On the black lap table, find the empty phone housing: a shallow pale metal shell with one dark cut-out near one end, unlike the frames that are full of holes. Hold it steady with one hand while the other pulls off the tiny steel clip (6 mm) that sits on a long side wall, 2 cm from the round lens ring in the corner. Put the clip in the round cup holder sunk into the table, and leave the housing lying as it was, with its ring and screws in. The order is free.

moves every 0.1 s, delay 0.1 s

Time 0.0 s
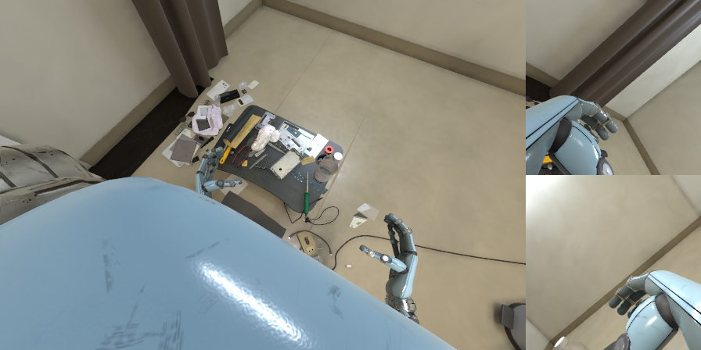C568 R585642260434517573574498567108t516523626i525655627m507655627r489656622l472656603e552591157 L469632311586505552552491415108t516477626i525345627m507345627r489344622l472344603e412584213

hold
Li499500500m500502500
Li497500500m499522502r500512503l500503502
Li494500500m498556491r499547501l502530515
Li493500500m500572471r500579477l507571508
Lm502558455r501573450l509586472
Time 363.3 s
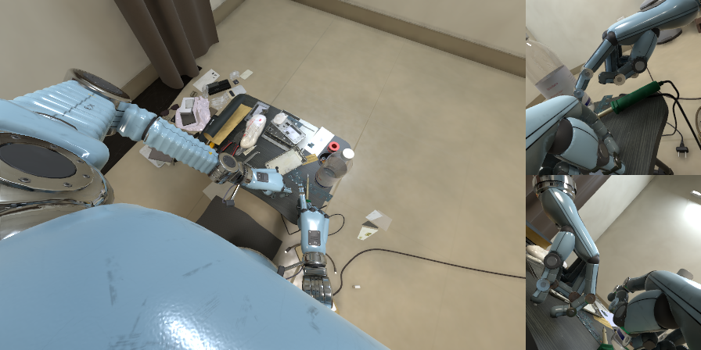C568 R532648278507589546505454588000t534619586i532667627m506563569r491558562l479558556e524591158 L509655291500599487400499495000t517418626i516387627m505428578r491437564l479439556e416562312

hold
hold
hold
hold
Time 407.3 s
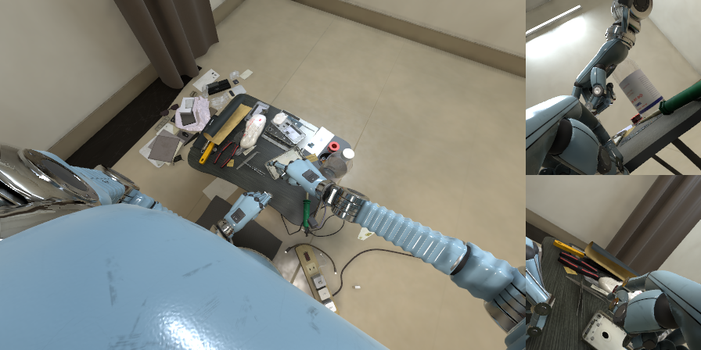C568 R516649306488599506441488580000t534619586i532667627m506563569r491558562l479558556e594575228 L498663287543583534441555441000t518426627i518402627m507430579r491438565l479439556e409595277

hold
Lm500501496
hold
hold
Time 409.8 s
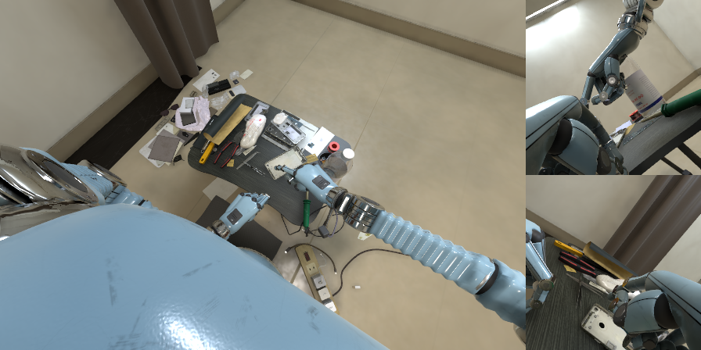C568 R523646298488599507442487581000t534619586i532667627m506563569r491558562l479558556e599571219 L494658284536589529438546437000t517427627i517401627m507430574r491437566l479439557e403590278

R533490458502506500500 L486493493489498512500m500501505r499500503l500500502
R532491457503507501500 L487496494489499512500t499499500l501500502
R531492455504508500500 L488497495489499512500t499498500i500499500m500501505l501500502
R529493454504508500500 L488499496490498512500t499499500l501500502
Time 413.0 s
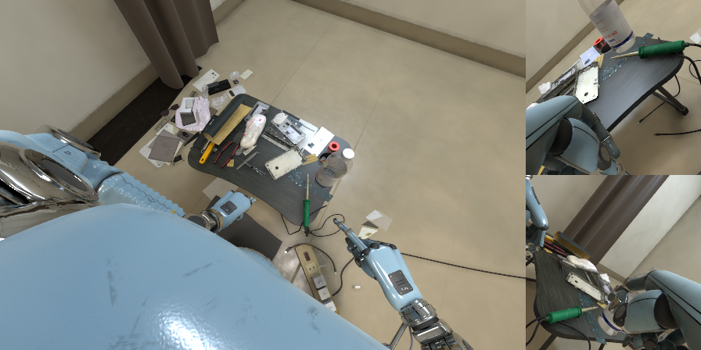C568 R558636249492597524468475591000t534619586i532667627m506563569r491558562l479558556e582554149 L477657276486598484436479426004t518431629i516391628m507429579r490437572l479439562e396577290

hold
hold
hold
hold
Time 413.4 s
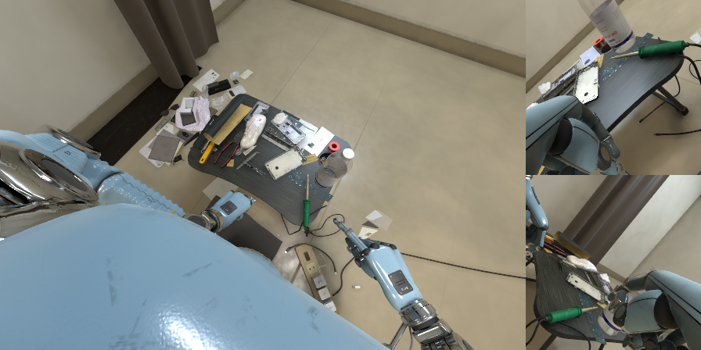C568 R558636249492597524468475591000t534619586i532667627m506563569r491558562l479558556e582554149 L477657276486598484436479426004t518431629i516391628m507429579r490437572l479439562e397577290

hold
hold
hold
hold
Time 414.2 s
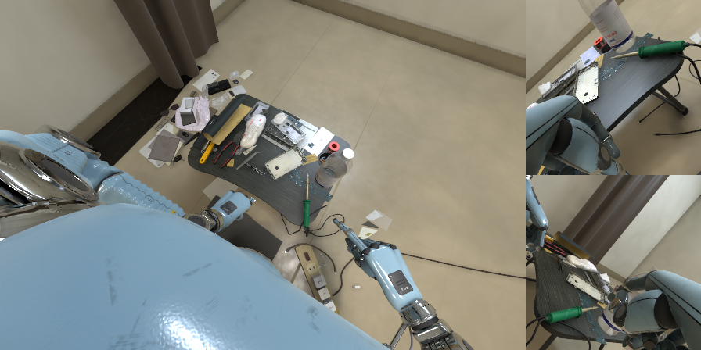C568 R558636249492597524468475591000t534619586i532667627m506563569r491558562l479558556e582554149 L477657276486598484436479426004t518431629i516391628m507429579r490437572l479439562e396577290

hold
hold
hold
hold
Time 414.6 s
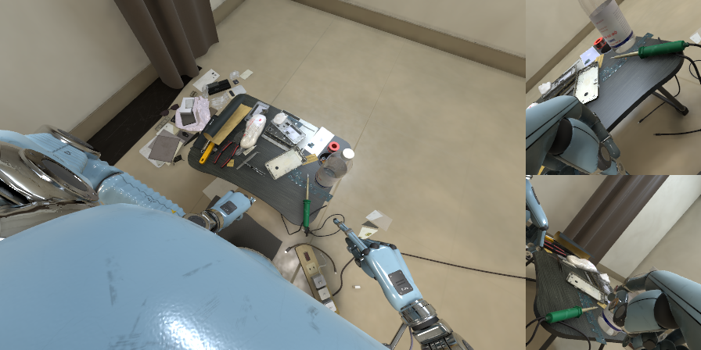C568 R558636249492597524468475591000t534619586i532667627m506563569r491558562l479558556e582554149 L477657276486598484436479426004t518431629i516391628m507429579r490437572l479439562e396577290

hold
hold
hold
hold
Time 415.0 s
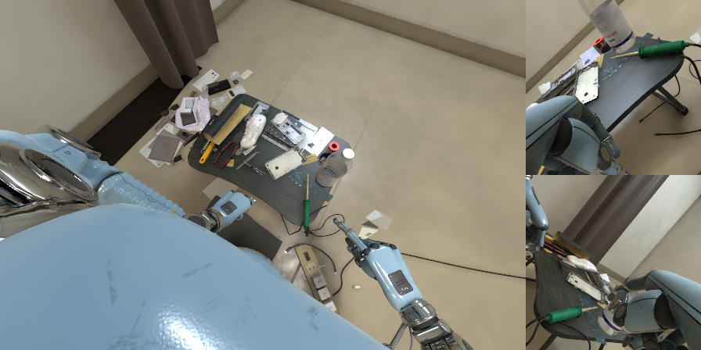C568 R558636249492597524468475591000t534619586i532667627m506563569r491558562l479558556e582554149 L477657276486598484436479426004t518431629i516391628m507429579r490437572l479439562e396577290

hold
hold
hold
hold
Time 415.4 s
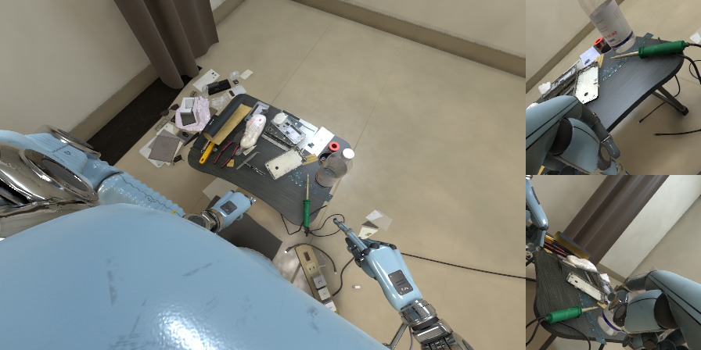C568 R558636249492597524468475591000t534619586i532667627m506563569r491558562l479558556e582554149 L477657276486598484436479426004t518431629i516391628m507429579r490437572l479439562e396577290

hold
hold
hold
hold
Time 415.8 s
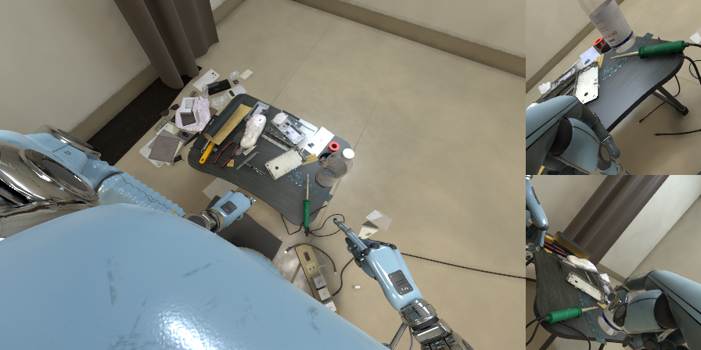C568 R558636249492597524468475591000t534619586i532667627m506563569r491558562l479558556e582554149 L477657276486598484436479426004t518431629i516391628m507429579r490437572l479439562e396577290

hold
hold
hold
hold
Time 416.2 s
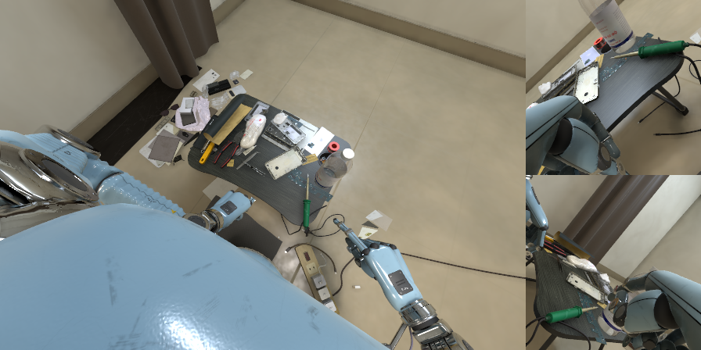C568 R558636249492597524468475591000t534619586i532667627m506563569r491558562l479558556e582554149 L477657276486598484436479426004t518431629i516391628m507429579r490437572l479439562e396577290

hold
hold
hold
hold
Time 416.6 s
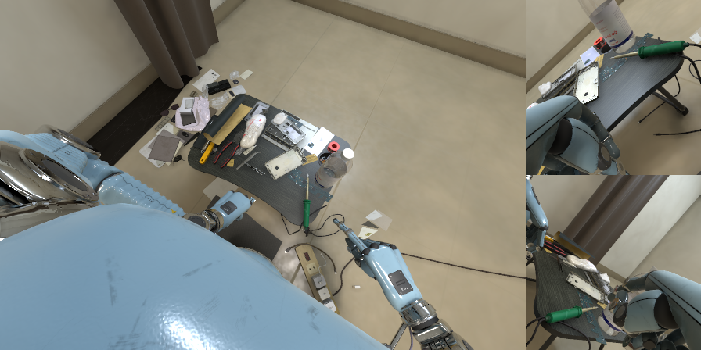C568 R558636249492597524468475591000t534619586i532667627m506563569r491558562l479558556e582554149 L477657276486598484436479426004t518431629i516391628m507429579r490437572l479439562e397577290

hold
hold
hold
hold
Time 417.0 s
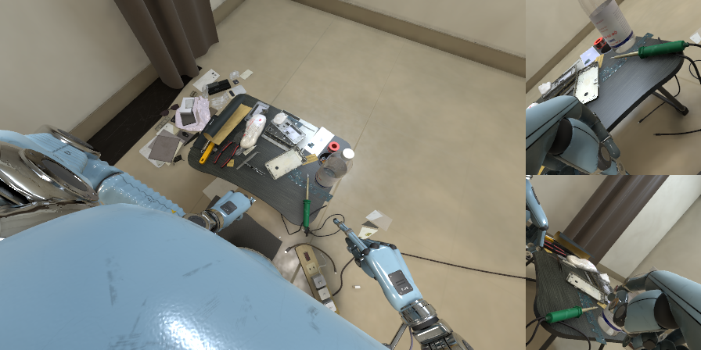C568 R558636249492597524468475591000t534619586i532667627m506563569r491558562l479558556e582554149 L477657276486598484436479426004t518431629i516391628m507429579r490437572l479439562e396577290

hold
hold
hold
hold
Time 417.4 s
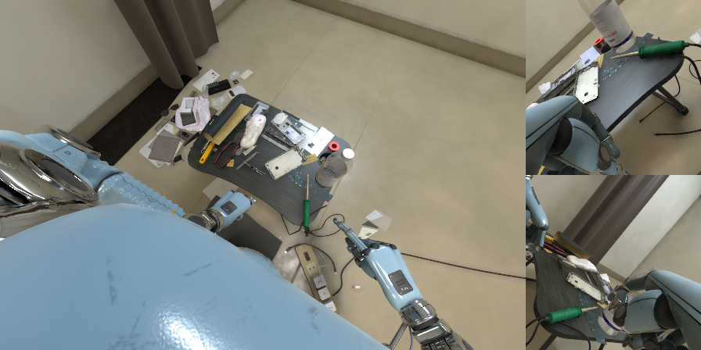C568 R558636249492597524468475591000t534619586i532667627m506563569r491558562l479558556e582554149 L477657276486598484436479426004t518431629i516391628m507429579r490437572l479439562e396577290

hold
hold
hold
hold
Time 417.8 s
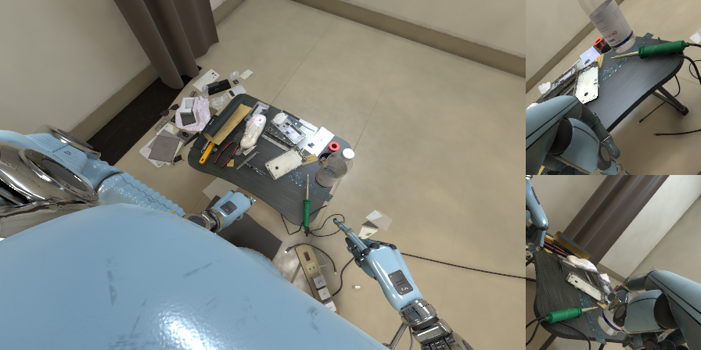C568 R558636249492597524468475591000t534619586i532667627m506563569r491558562l479558556e582554149 L477657276486598484436479426004t518431629i516391628m507429579r490437572l479439562e396577290

hold
hold
hold
hold
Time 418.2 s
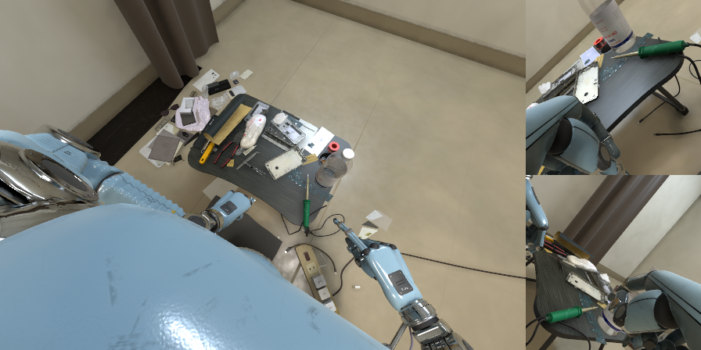C568 R558636249492597524468475591000t534619586i532667627m506563569r491558562l479558556e582554149 L477657276486598484436479426004t518431629i516391628m507429579r490437572l479439562e396577290

hold
hold
hold
hold
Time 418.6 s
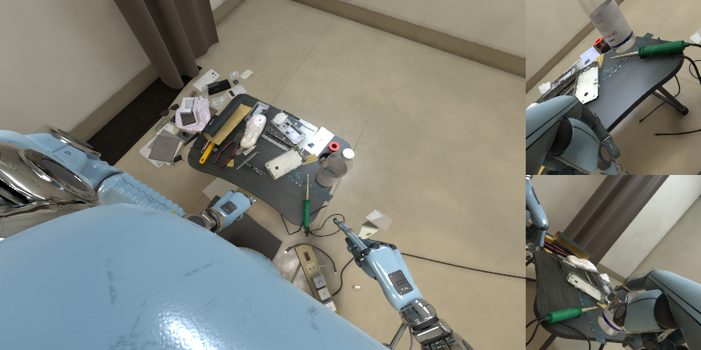C568 R558636249492597524468475591000t534619586i532667627m506563569r491558562l479558556e582554149 L477657276486598484436479426004t518431629i516391628m507429579r490437572l479439562e396577290

hold
hold
hold
hold
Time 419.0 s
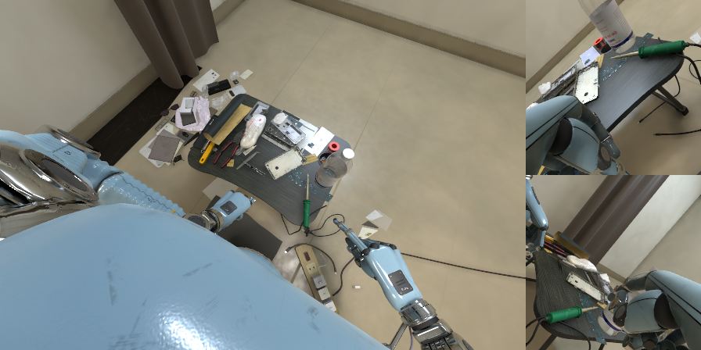C568 R558636249492597524468475591000t534619586i532667627m506563569r491558562l479558556e582554149 L477657276486598484436479426004t518431629i516391628m507429579r490437572l479439562e396577290

hold
hold
hold
hold
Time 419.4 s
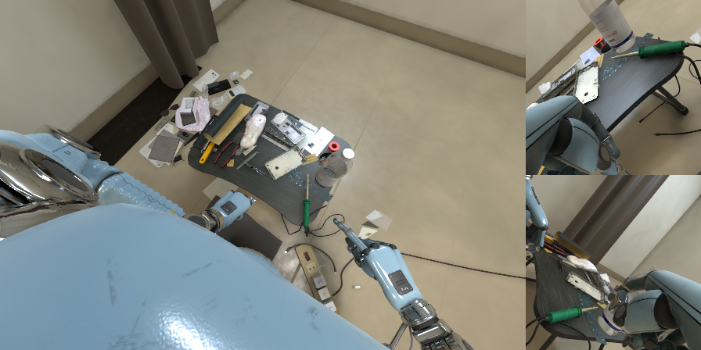C568 R558636249492597524468475591000t534619586i532667627m506563569r491558562l479558556e582554149 L477657276486598484436479426004t518431629i516391628m507429579r490437572l479439562e396577290

hold
hold
hold
hold
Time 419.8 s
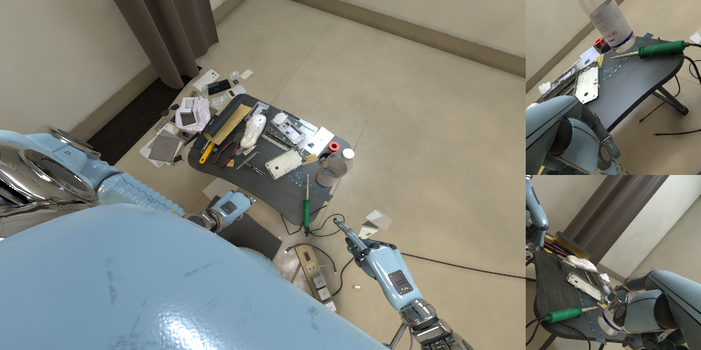C568 R558636249492597524468475591000t534619586i532667627m506563569r491558562l479558556e582554149 L477657276486598484436479426004t518431629i516391628m507429579r490437572l479439562e396577290

hold
hold
hold
hold
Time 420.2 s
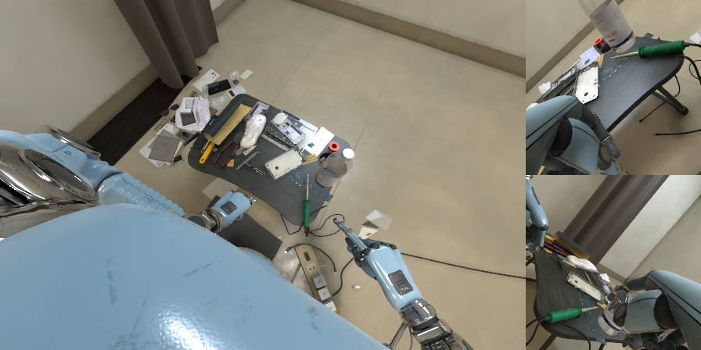C568 R558636249492597524468475591000t534619586i532667627m506563569r491558562l479558556e582554149 L477657276486598484436479426004t518431629i516391628m507429579r490437572l479439562e396577290

hold
hold
hold
hold
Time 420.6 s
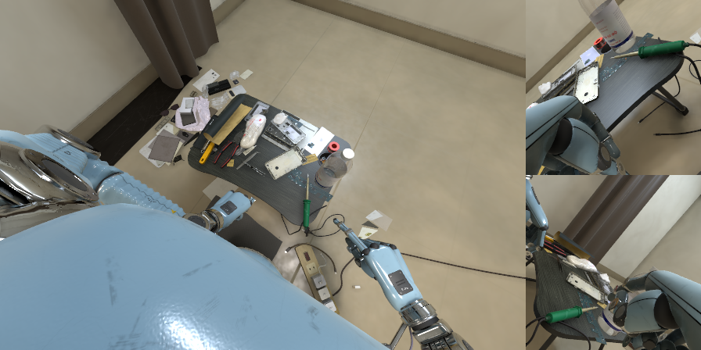C568 R558636249492597524468475591000t534619586i532667627m506563569r491558562l479558556e582554149 L477657276486598484436479426004t518431629i516391628m507429579r490437572l479439562e396577290

hold
hold
hold
hold
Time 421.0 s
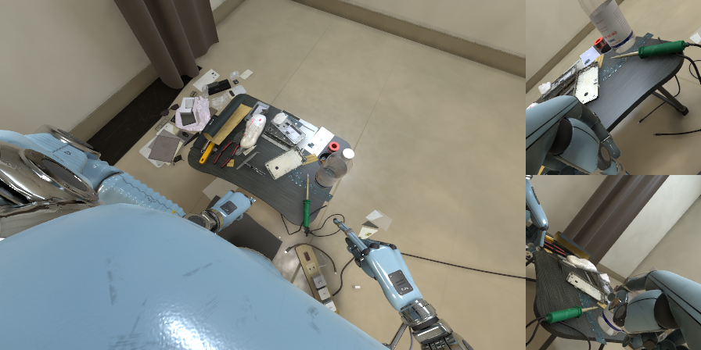C568 R558636249492597524468475591000t534619586i532667627m506563569r491558562l479558556e582554149 L477657276486598484436479426004t518431629i516391628m507429579r490437572l479439562e396577290

hold
hold
hold
hold
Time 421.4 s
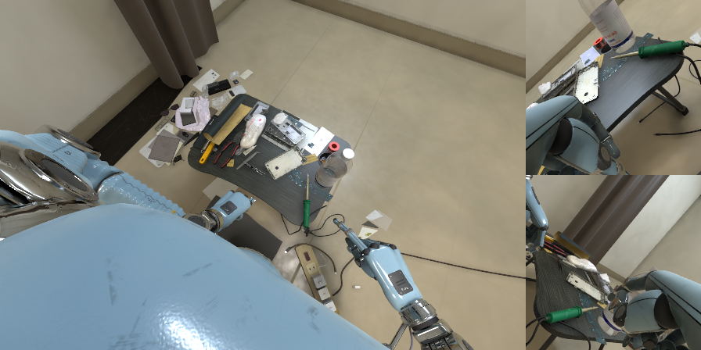C568 R558636249492597524468475591000t534619586i532667627m506563569r491558562l479558556e582554149 L477657276486598484436479426004t518431629i516391628m507429579r490437572l479439562e396577290

hold
hold
hold
hold
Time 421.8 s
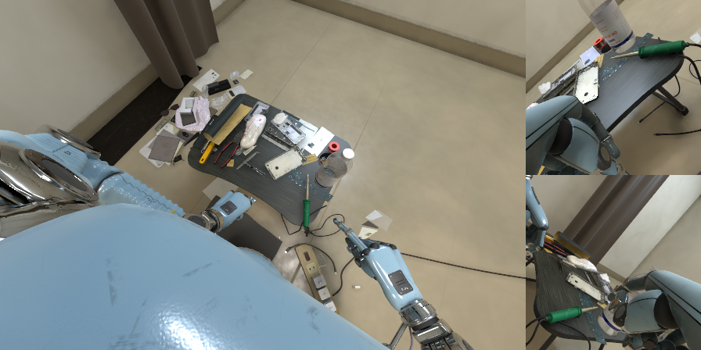C568 R558636249492597524468475591000t534619586i532667627m506563569r491558562l479558556e582554149 L477657276486598484436479426004t518431629i516391628m507429579r490437572l479439562e396577290

hold
hold
hold
hold
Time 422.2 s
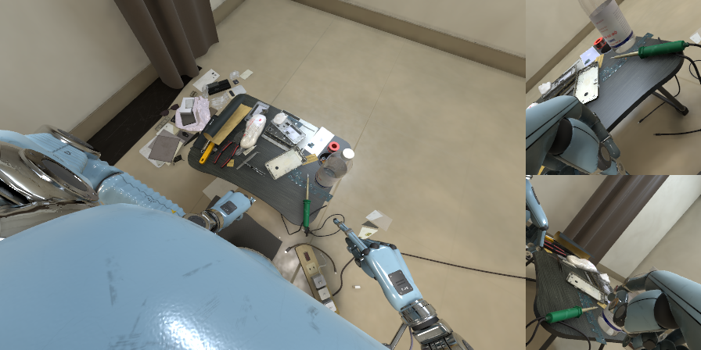C568 R558636249492597524468475591000t534619586i532667627m506563569r491558562l479558556e582554149 L477657276486598484436479426004t518431629i516391628m507429579r490437572l479439562e396577290

hold
hold
hold
hold
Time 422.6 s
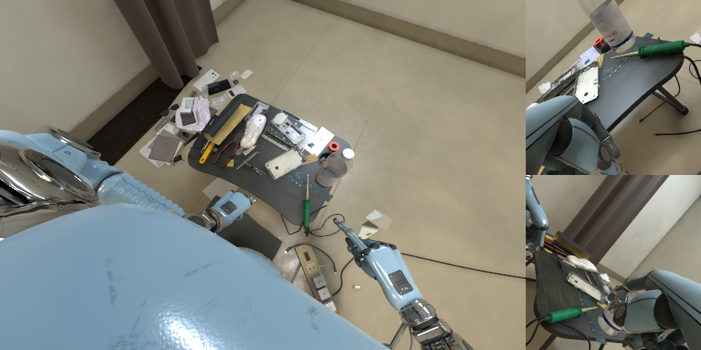C568 R558636249492597524468475591000t534619586i532667627m506563569r491558562l479558556e582554149 L477657276486598484436479426004t518431629i516391628m507429579r490437572l479439562e396577290

hold
hold
hold
hold
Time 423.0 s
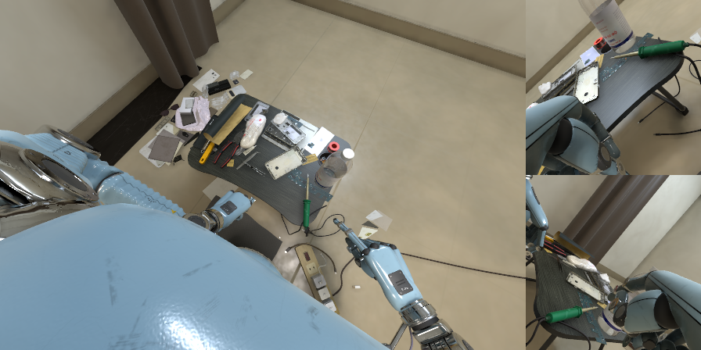C568 R558636249492597524468475591000t534619586i532667627m506563569r491558562l479558556e582554149 L477657276486598484436479426004t518431629i516391628m507429579r490437572l479439562e396577290

hold
hold
hold
hold
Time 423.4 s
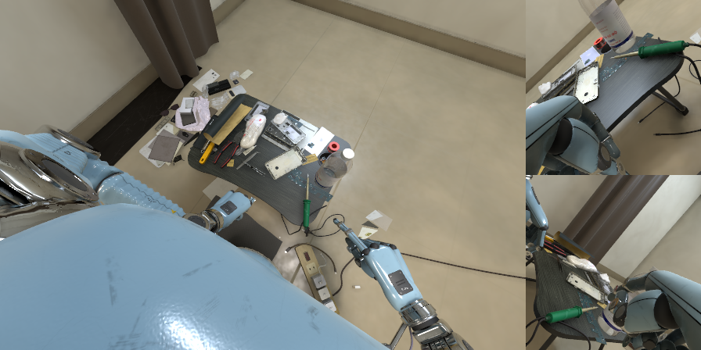C568 R558636249492597524468475591000t534619586i532667627m506563569r491558562l479558556e582554149 L477657276486598484436479426004t518431629i516391628m507429579r490437572l479439562e396577290

hold
hold
hold
hold
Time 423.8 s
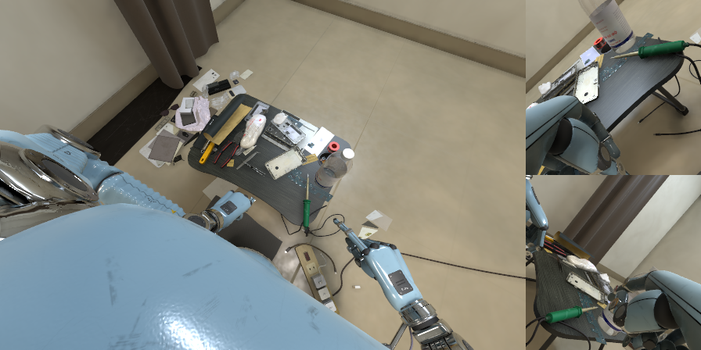C568 R558636249492597524468475591000t534619586i532667627m506563569r491558562l479558556e582554149 L477657276486598484436479426004t518431629i516391628m507429579r490437572l479439562e396577290

hold
hold
hold
hold
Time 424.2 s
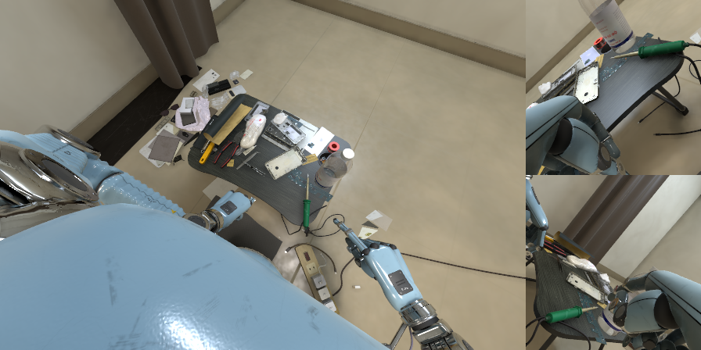C568 R558636249492597524468475591000t534619586i532667627m506563569r491558562l479558556e582554149 L477657276486598484436479426004t518431629i516391628m507429579r490437572l479439562e396577290

hold
hold
hold
hold
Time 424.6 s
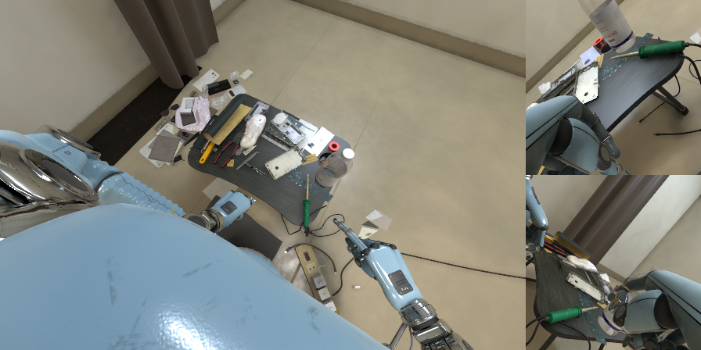C568 R558636249492597524468475591000t534619586i532667627m506563569r491558562l479558556e582554149 L477657276486598484436479426004t518431629i516391628m507429579r490437572l479439562e396577290

hold
hold
hold
hold
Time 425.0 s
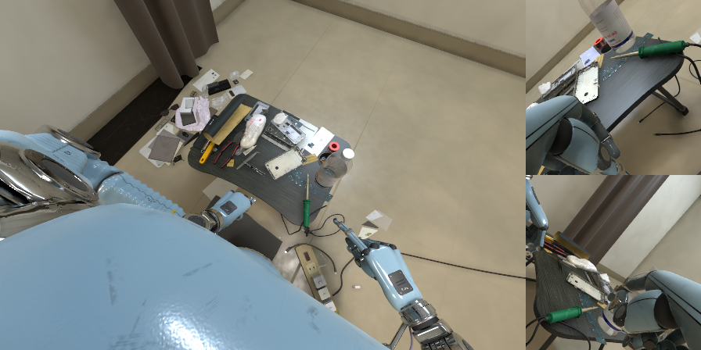C568 R558636249492597524468475591000t534619586i532667627m506563569r491558562l479558556e582554149 L477657276486598484436479426004t518431629i516391628m507429579r490437572l479439562e396577290

hold
hold
hold
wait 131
L499505500500505501500
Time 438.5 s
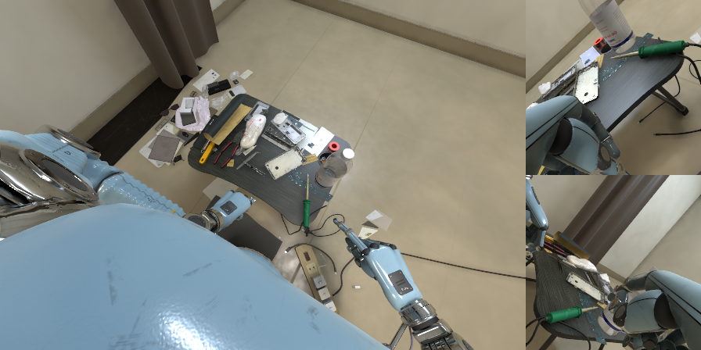C568 R558636249492597524468475591000t534619586i532667627m506563569r491558562l479558556e582554149 L477657276486598484436479426004t518431629i516391628m507429579r490437572l479439562e396577290

L498511499499510503500
L498516499498514504500
L498519498498516504500
L498522498498518504500e510496516
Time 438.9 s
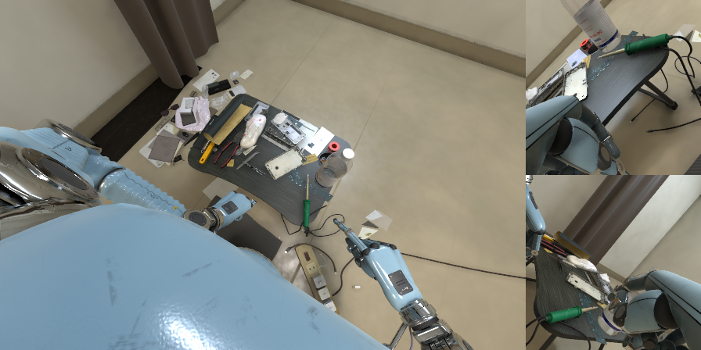C568 R558636249492597524468475591000t534619586i532667627m506563569r491558562l479558556e582554149 L476661276480597485428475435004t518431629i516391628m507429579r490437572l479439562e398576293

L499523498498518504500
L501524499498518504500
L502525498497518504500
L503526497497518505500
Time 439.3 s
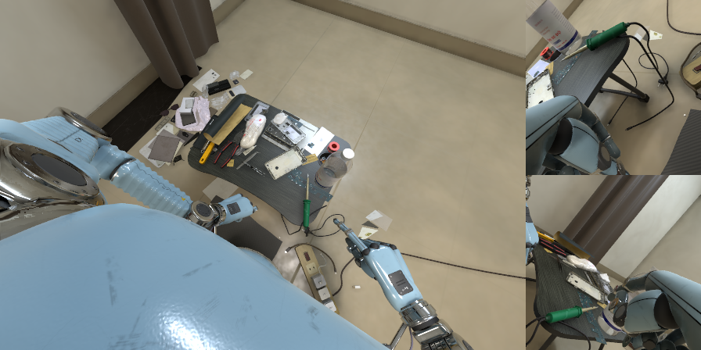C568 R558636249492597524468475591000t534619586i532667627m506563569r491558562l479558556e582554148 L476672275471595489415469458004t518431629i516391628m507429579r490437572l479439562e402575299

L504528497498518505500
L507531497498518504500e528511512
L509533497498518504500e532513512
L512535497499518504500e537516509
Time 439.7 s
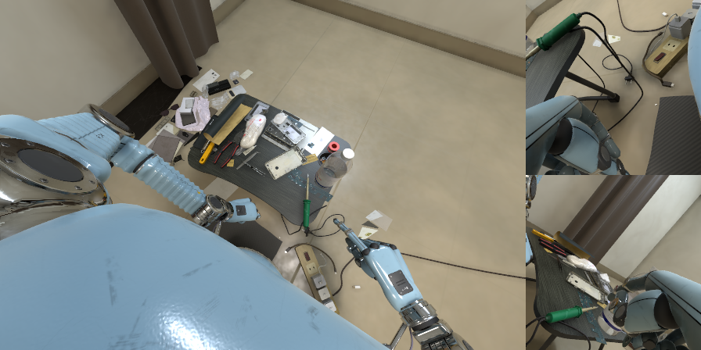C568 R558636249492597524468475591000t534619586i532667627m506563569r491558562l479558556e582554149 L477684274462592496409462483004t518431629i516391628m507429579r490437572l479439562e412579304

L514538496499517504500e541519505
L517539496499515504500e544520501
L519538496499513503500e545520496
L519531497499510502500
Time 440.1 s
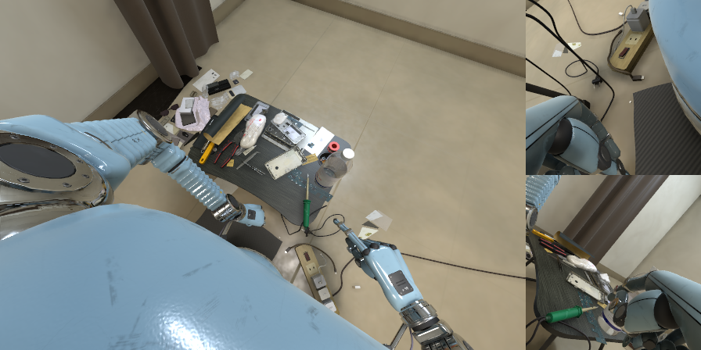C568 R558636249492597524468475591000t534619586i532667627m506563569r491558562l479558556e582554148 L483701272456590505411456508004t518431629i516391628m507429579r490437572l479439562e430587306

L516524497500507501500
L511517498500504501500
L507512498500502500500
L505506500
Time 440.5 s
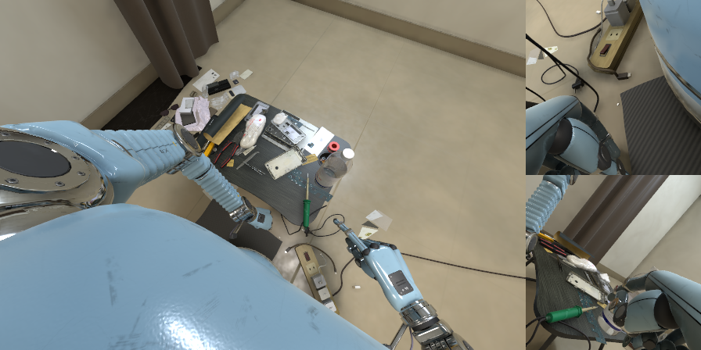C568 R558636249492597524468475591000t534619586i532667627m506563569r491558562l479558556e582554148 L489713271455589509413454519004t518431629i516391628m507429579r490437572l479439562e444593303

L502501499500501500500
hold
hold
hold
